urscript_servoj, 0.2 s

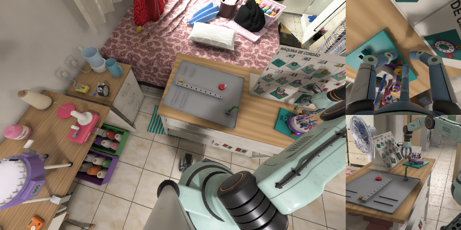R joints 41 65 42 7 66 33, 517 -455 62, 4 0 -100, 25 -97 1, 32, tips 0 -24 147, 21 12 147, -17 16 146. Torso joints 280. Base. Camera 27 225 704, 35 10 -93, 26 -96 0
servoj([0.7110, 1.1377, 0.7294, 0.1206, 1.1473, 0.5692])
rq_move(198)
set_thumb([0.000, -0.024, 0.147])
set_index([0.021, 0.012, 0.147])
set_middle([-0.017, 0.016, 0.146])
set_torso([0.280])
set_base([0.000, 0.000, 0.0000])

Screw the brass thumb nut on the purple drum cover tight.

servoj([0.7234, 1.1388, 0.7290, 0.1225, 1.1524, 0.5595])
rq_move(197)
set_middle([-0.021, 0.013, 0.147])
set_base([0.000, 0.000, -0.0002])
